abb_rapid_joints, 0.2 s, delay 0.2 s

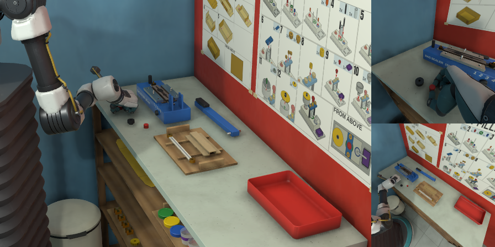R joints -7 13 93 -7 -38 67, 466 -328 -1, 43 30 -85, 68 -73 8, 4, tips 17 33 107, 18 59 108, 7 45 65, -10 43 57, -21 41 52. Torso joints 431. Base. Camera -1475 -768 859, 90 9 -42, 10 -99 0
MoveAbsJ [-6.9,13.0,93.1,-6.9,-37.7,67.2], vmax, fine, tool0;
g_MoveTo 4.0;
Set_thumb [17.0,32.8,106.9];
Set_index [18.2,58.6,108.4];
Set_middle [6.5,44.9,65.1];
Set_ring [-10.0,42.8,57.3];
Set_little [-21.3,40.9,52.1];
Set_torso [431.1];
Set_base [0.0,0.0,0.0];

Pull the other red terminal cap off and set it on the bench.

g_MoveTo 10.3;
Set_thumb [17.3,27.6,107.3];
Set_index [18.1,63.4,108.5];
Set_middle [6.2,45.0,64.7];
Set_ring [-10.1,42.9,57.1];
Set_little [-21.4,41.1,51.9];
Set_base [0.0,0.1,0.0];
